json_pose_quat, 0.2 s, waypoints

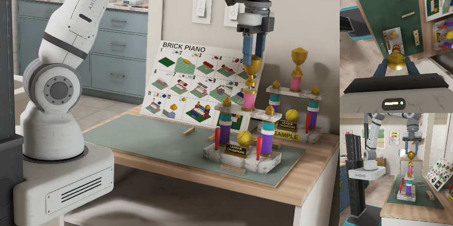R 526 -264 294, 1 0 -100, 100 -6 1, 50. Base. Camera -814 -917 568, 79 54 -28, 57 -82 5
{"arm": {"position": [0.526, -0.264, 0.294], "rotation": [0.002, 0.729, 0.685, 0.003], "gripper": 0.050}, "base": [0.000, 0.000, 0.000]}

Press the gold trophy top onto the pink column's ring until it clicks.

{"arm": {"position": [0.526, -0.264, 0.285], "rotation": [0.002, 0.726, 0.687, 0.003], "gripper": 0.040}, "base": [0.001, 0.000, 0.000]}
